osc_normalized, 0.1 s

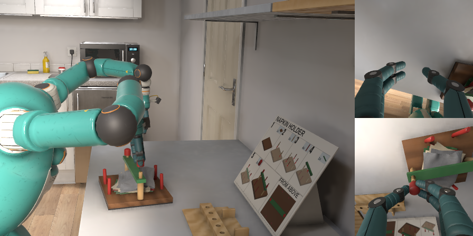R 418 -141 154, 14 4 -99, 1 100 4, 12, tips 0 -16 145, 12 12 146, -12 15 146. L 471 290 144, -1 0 -100, 26 -97 -1, 34, tips 0 26 146, 12 -25 147, -12 -25 146. Base. Camera 295 -1336 559, 19 96 -22, 98 -19 3

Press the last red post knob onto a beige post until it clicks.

[0.000, 0.000, -0.018, 0.000, 0.000, 0.000, 1.00, 0.000, 0.000, 0.000, 0.000, 0.000, 0.000, 0.000, 0.000, 0.000, 0.000, 0.000, 0.000, 0.000, 0.000, 0.000, 0.46, 0.000, 0.000, 0.000, 0.000, 0.000, 0.000, 0.000, 0.000, 0.000, 0.000, 0.000, 0.000]
